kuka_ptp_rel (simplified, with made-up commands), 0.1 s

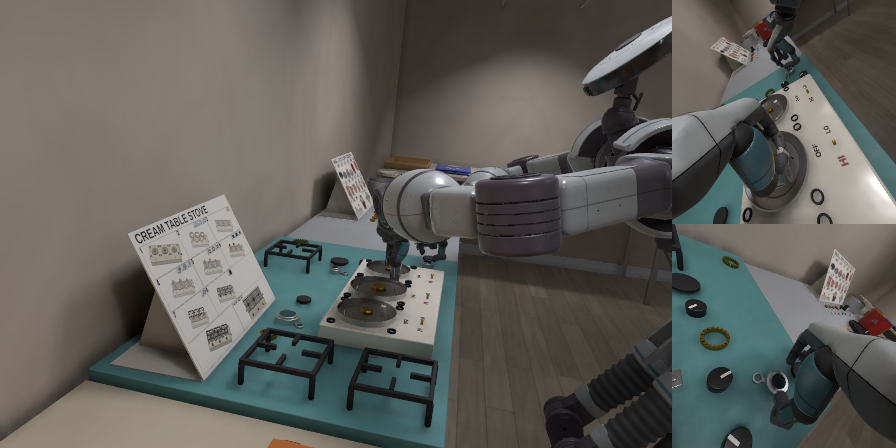R joints 84 69 -78 136 32 -102 115, 544 -332 36, 1 -2 -100, 64 -77 2, 33, tips 23 21 138, 24 96 140, 9 54 93. L joints 112 53 -97 115 96 -47 -24, 609 81 85, -2 1 -100, -15 99 2, 0, tips 24 -43 132, 27 -69 135, 9 -55 80. Torso joints 423. Base. Camera 480 1356 532, 22 -95 -24, -97 -24 8

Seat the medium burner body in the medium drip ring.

R: GRIP(33.4)
L: PTP_REL {A1 -0.21, A2 -0.11, A3 -0.04, A4 -0.07, A5 -0.24, A6 0.13, A7 0.06}
L: GRIP(0.3)
